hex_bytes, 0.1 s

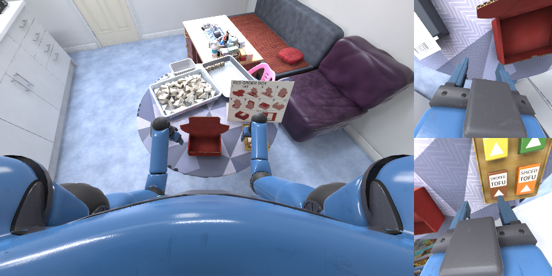R 269 807 420, 0 100 2, 100 0 -1, 64. L -186 751 382, 11 98 14, 90 -4 -43, 64. Base. Head 0 62. Camera 897, 0 88 47, 100 0 0

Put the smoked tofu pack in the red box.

8358BC85380B7FA801525800800800800800800511800800800800800
